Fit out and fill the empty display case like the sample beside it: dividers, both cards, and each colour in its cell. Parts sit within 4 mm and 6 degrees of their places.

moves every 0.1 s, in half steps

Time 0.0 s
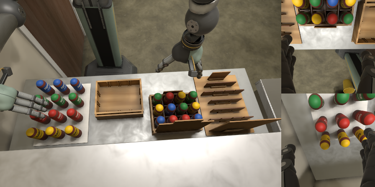C567 R400635295500600499600500498126t500425645i523574647m500574647r477574647e383608380 L540627331500600500400500502126t500576645i523426647m500426647r477426647e556507388

R497498503 L497498503
B499504501
B498514505
B496527510
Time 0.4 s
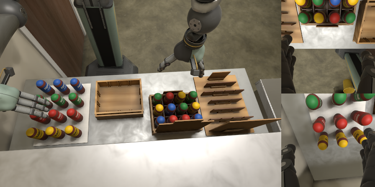C567 R404635295501600500600499499126t500425645i523574647m500574647r477574647e386608380 L543627333501600500400501501126t500576645i523426647m500426647r477426647e558507389

B494539515
B492548518
B492551520
B492550519
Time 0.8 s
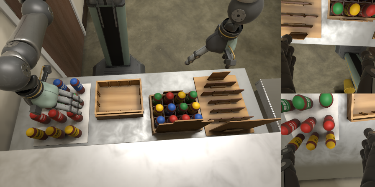C567 R436634297500600499600500504126t500425645i523574647m500574647r477574647e409608380 L573628343500600500400500495126t500576645i523426647m500426647r477426647e581507399

B493544517
B494535514
B496522509
B498509504
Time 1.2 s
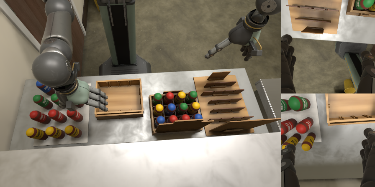C567 R455634300500600499600500508126t500425645i523574647m500574647r477574647e427608382 L590628350500600500400500492126t500576645i523426647m500426647r477426647e598506407

hold
hold
hold
hold
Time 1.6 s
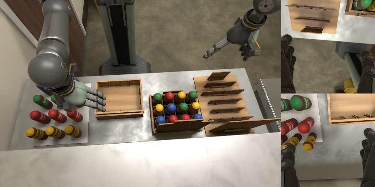C567 R452635299500600500600500508126t500425645i523574647m500574647r477574647e428608382 L588627349500600500400500492126t500576645i523426647m500426647r477426647e598506407

hold
hold
hold
hold
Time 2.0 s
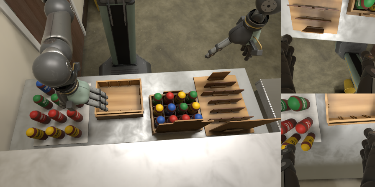C567 R454634300500600499600500508126t500425645i523574647m500574647r477574647e428608382 L590628350500600500400500492126t500576645i523426647m500426647r477426647e599507408

hold
hold
R500498503 L500498503
L504496505500496500500
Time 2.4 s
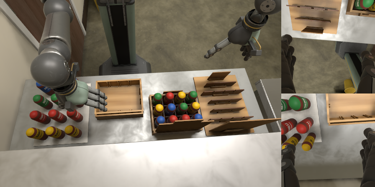C567 R454635300500600499600500508126t500425645i523574647m500574647r477574647e428608382 L589627350500600500400500491126t500576645i523426647m500426647r477426647e599507408

L508494506499492498500
L511490506499488498500
L515488508499484498500e501494507
L519486510497480497500e501492510
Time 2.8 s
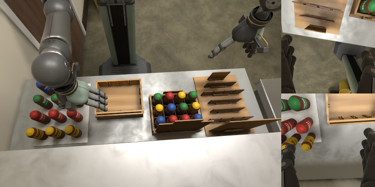C567 R454634300500600499600500508126t500425645i523574647m500574647r477574647e428608382 L593626351501600499402501481126t500576645i523426647m500426647r477426647e600506410

L523484512497476497500e503492513
L526482515497472497500e504494517
L530482516495468497500e506494522
L531482518495464497500e507494523
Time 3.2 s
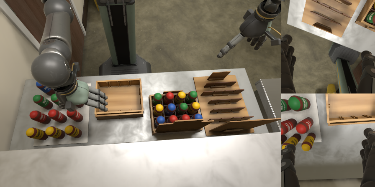C567 R454635300500600500600500508126t500425645i523574647m500574647r477574647e428608382 L599622354504600497409502459126t500576645i523426647m500426647r477426647e601504415

L534480521496460498500e508494525
L534480524496456498500e508496527
L534482526496452498500e509498532
L533484529494450500500e509500532
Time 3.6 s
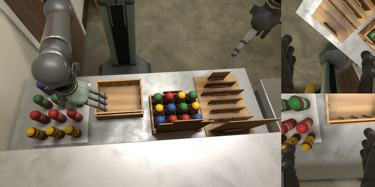C567 R454635300500600500600500508126t500425645i523574647m500574647r477574647e428608382 L607619359506600495428501431126t500576645i523426647m500426647r477426647e604503423

L532484531493448501500e510500536
L530486535494446502500e512504538
L529490536494442502500e511508540
L525494534493440504500e511512540
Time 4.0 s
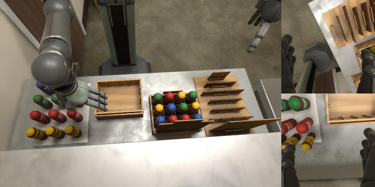C567 R454635300500600500600500508126t500425645i523574647m500574647r477574647e428608382 L614617365506600492463495407126t500576645i523426647m500426647r477426647e606504433

L519496534492438507500e511514540
L515500535494436508500
L509506535495434510500
L502510533496434511500
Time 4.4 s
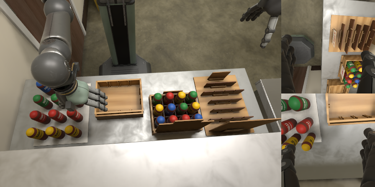C567 R454634300500600499600500508126t500425645i523574647m500574647r477574647e428608382 L617618372504599490511490401126t500576645i523426647m500426647r477426647e609507443

L497512530495436512500e515536535
L490516528496434514500e516542537
L483518523498434515500e513542531
L479520518498434515500e511544522
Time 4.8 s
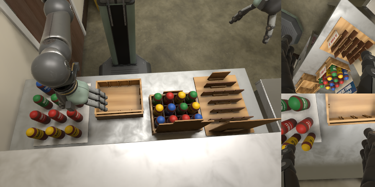C567 R454635300500600500600500508126t500425645i523574647m500574647r477574647e428608382 L615622377498599488558491419126t500576645i523426647m500426647r477426647e611514452

L471522512499436517500e513548524
L464524507500436518500e512550514
L460522503503436519500e511550506
L456520498503438519500e510552505
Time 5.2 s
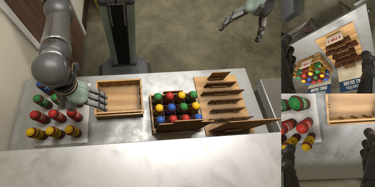C567 R454634300500600499600500508126t500425645i523574647m500574647r477574647e428608382 L607628378491599486590502456126t500576645i523426647m500426647r477426647e613524456

L452520494504440520500e509554498
L450518488506444519500e509548492
L448516486507446518500e508544488
L446512483509446516500e506542479
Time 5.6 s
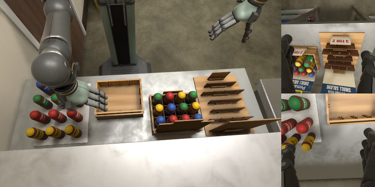C567 R454635300500600499600500508126t500425645i523574647m500574647r477574647e428608382 L597632375484597485599516497126t500576645i523426647m500426647r477426647e615534455

L446508481509448516500e506538476
L445504479509450513500e505534472
L449500478509452513500e503528470
L450498480511454512500e501524467
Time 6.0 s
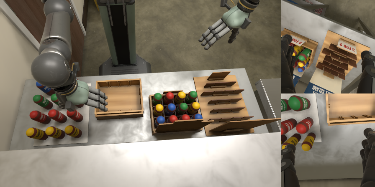C567 R454635300500600499600500508126t500425645i523574647m500574647r477574647e428608382 L586633370479597485590525535126t500576645i523426647m500426647r477426647e616540450

L453496480511456509500
L456492480509456508500
L460490479508458506500e500514466
Re502494499 L463488479510460505500e498506462
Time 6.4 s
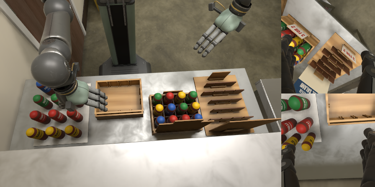C567 R454634300500600499600500508126t500425645i523574647m500574647r477574647e428607382 L577632365479597485573526563126t500576645i523426647m500426647r477426647e616544444

Re502498499 L467486484511462504500e497500460
L470482481510458502500e499496459
Re502498496 L473478478508456501500e497490457
L480480483507462499500e497490466
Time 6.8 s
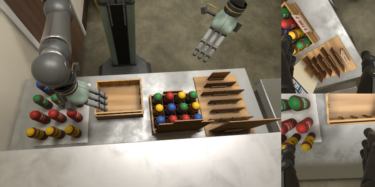C567 R454635300500600499600500508126t500425645i523574647m500574647r477574647e428607382 L572629360482597486552522583126t500576645i523426647m500426647r477426647e615543436

Re503498495 L484480488506466498500e495486467
L488482489505468496500e495484470
L492480488505468496500e496482471
L495480491503470497500e496484477
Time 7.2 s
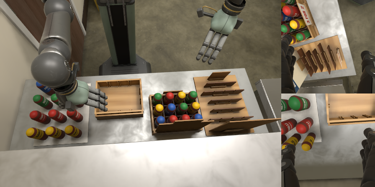C567 R454634300500600499600500508126t500425645i523574647m500574647r477574647e428608382 L570625357488598486530517594126t500576645i523426647m500426647r477426647e614540430

L496480490502472496500e493480477
L498482494500474494500e493482477
L500480494500474494500e494480481
L502482496500478497500e494480484
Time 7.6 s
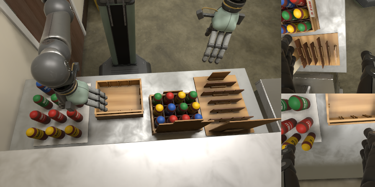C567 R454635300500600499600500508126t500425645i523574647m500574647r477574647e428608382 L571621355494599485512516598126t500576645i523426647m500426647r477426647e614536427

L502484496499480496500e494484484
L503486497499482496500e494486484
L503486497499484496500e496482490
L502488499500486497500
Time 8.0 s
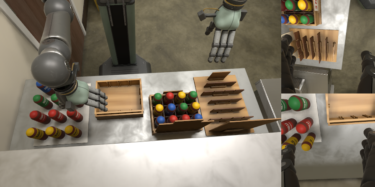C567 R454635300500600500600500508126t500425645i523574647m500574647r477574647e428608382 L572619354499599483499517599126t500576645i523426647m500426647r477426647e613532425

L502488499499488498500
L502490499499490498500
L501492502499494498500
hold
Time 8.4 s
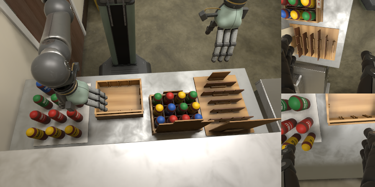C567 R454634300500600499600500508126t500425645i523574647m500574647r477574647e428608382 L573617354501599483493517598126t500576645i523426647m500426647r477426647e613532424

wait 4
L495496504
hold
hold
hold
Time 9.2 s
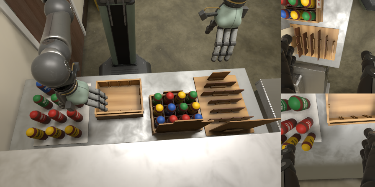C567 R454634300500600499600500508126t500425645i523574647m500574647r477574647e428608382 L572617354501599483493517598126t500576645i523426647m500426647r477426647e613531425

R489496502497494500500t500502500i500498500m500498500r500498500 L500502497t500497500i500503500m500503500r500503500
R477496501494490500500t500506500i500494500m500494500r500494500 L503506492t500494500i500506500m500506500r500506500
R462502499493484498500t500509500i500491500m500491500r500491500 L506508489t500491500i500509500m500509500r500509500
R451508495490478498500t500511500i500490500m500490500r500490500 L506510489t500490500i500510500m500510500r500510500
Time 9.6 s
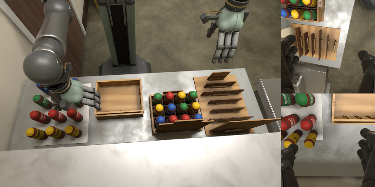C567 R448635299501600495598500518116t500432646i523566647m500566647r477566647e427610383 L574619352501599483493517598117t500568645i523434647m500434647r477434647e612532424

R438508493489474496500t500510500i500490500m500490500r500490500 L508514485t500490500i500511500m500511500r500511500e494492484
R430504489488470495500t500508500i500489500m500489500r500489500 L510516481t500492500i500511500m500511500r500511500
R427502486485470495500t500506499i500489499m500489499r500489499 L513518478t500494500i500511500m500511500r500511500
R429502485485470495500t500505499i500489499m500489499r500489499 L514522477t500494500i500511500m500511500r500511500
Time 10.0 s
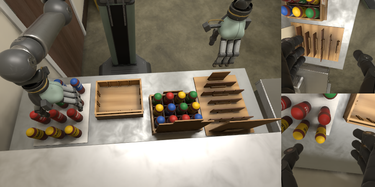C567 R434636296507599486592499539094t500441645i523553647m500553647r477553647e424613387 L577623347501599483493517598094t500559646i523447647m500447647r477447647e611531421

R426500485488468495500t500506500i500490500m500490500r500490500 L516526473499498498500t500493500i500511500m500511500r500511500
R427498484489468494500t500508499i500489500m500489500r500489500 L519528467496498498500t500492499i500511500m500511500r500511500
R433498484489472494500t500509499i500489500m500489500r500489500 L519530464t500491499i500511500m500511500r500511500e493518474
R441498487489476494500t500510500i500488500m500488500r500488500 L521528466497500500500t500491500i500512500m500512500r500512500
